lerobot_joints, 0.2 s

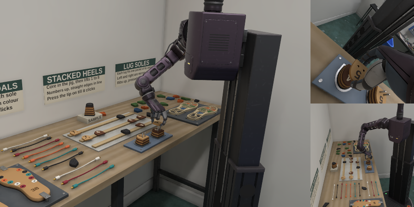R joints -20 71 -24 108 90 -74 -123, 169 -310 82, 0 0 -100, -74 68 0, 45, tips 12 9 105, 20 66 106, 5 66 105, -8 36 47, -18 35 43. Torso joints 870. Base. Camera 363 1028 601, -12 -95 -30, -99 11 5
{"j1.pos": -20.1, "j2.pos": 70.7, "j3.pos": -23.7, "j4.pos": 108.2, "j5.pos": 90.0, "j6.pos": -73.9, "j7.pos": -123.2, "grip.pos": 55, "thumb_x.pos": 12.5, "thumb_y.pos": 9.0, "thumb_z.pos": 104.7, "index_x.pos": 19.6, "index_y.pos": 66.2, "index_z.pos": 105.6, "middle_x.pos": 5.4, "middle_y.pos": 66.0, "middle_z.pos": 105.3, "ring_x.pos": -8.3, "ring_y.pos": 36.0, "ring_z.pos": 47.1, "little_x.pos": -18.4, "little_y.pos": 34.9, "little_z.pos": 42.7, "t1.pos": 870.0, "forward.pos": 0.0, "left.pos": 0.0, "turn_left.pos": 0.0}

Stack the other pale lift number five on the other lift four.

{"j1.pos": -17.8, "j2.pos": 70.8, "j3.pos": -27.0, "j4.pos": 107.7, "j5.pos": 89.9, "j6.pos": -72.9, "j7.pos": -123.5, "grip.pos": 37, "thumb_x.pos": 12.8, "thumb_y.pos": 22.2, "thumb_z.pos": 103.1, "index_x.pos": 19.0, "index_y.pos": 59.0, "index_z.pos": 104.3, "middle_x.pos": 5.3, "middle_y.pos": 59.6, "middle_z.pos": 104.0, "ring_x.pos": -8.4, "ring_y.pos": 35.7, "ring_z.pos": 47.3, "little_x.pos": -18.0, "little_y.pos": 34.5, "little_z.pos": 43.5, "t1.pos": 871.2, "forward.pos": 0.0, "left.pos": 0.1, "turn_left.pos": 0.0}
